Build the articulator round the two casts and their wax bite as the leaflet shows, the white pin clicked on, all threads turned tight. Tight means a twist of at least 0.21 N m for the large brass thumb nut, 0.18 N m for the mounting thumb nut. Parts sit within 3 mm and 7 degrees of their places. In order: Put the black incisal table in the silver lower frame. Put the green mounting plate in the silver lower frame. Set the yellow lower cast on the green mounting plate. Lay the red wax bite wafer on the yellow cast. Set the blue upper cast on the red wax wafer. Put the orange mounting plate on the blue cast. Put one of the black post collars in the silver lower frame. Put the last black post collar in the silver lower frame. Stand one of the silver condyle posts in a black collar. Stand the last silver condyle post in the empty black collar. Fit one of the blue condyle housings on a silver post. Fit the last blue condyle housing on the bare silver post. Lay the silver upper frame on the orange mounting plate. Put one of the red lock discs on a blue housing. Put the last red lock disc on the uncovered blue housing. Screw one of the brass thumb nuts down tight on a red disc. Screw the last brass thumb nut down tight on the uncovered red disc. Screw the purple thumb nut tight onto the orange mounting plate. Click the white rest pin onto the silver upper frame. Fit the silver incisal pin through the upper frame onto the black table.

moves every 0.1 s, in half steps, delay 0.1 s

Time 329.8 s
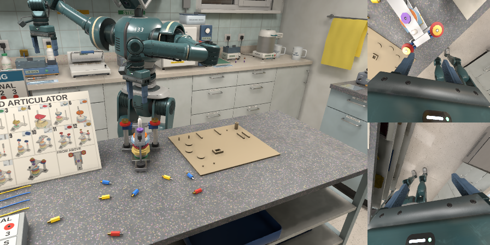C525 R338565576499600500408500539110e320509648 L454594510500600499421501561070e527551528

L484496589
L488496565e495490495
L491498543e494490497
L494498523e496496499
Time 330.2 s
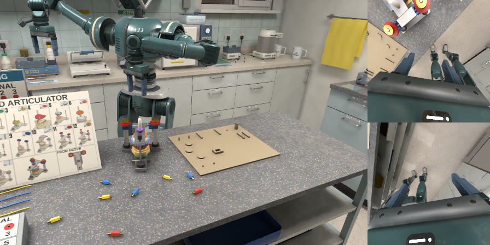C525 R338565576499600500408499539110e320509648 L451593528500600500420500561070e526549528

Le498500498
hold
hold
hold
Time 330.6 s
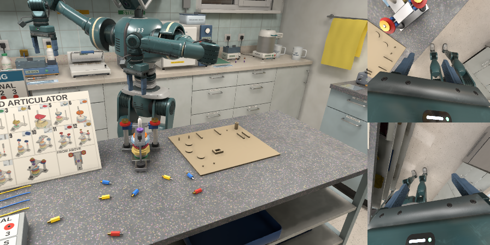C525 R338565576499600500408499539110e320509648 L451593529500600500420500561070e526549527

hold
hold
hold
hold
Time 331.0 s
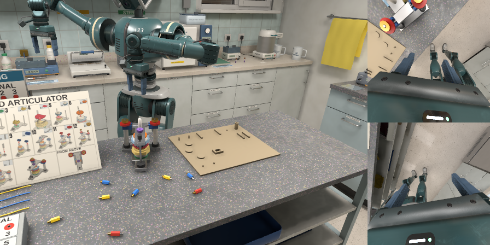C525 R338565576499600500408499539110e320509648 L451593529500600500421500561070e526549527

hold
hold
hold
hold
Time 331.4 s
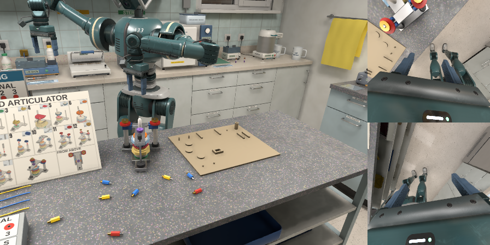C525 R338565576499600500408499539110e320509648 L451593529500600501421500561070e526549527

done
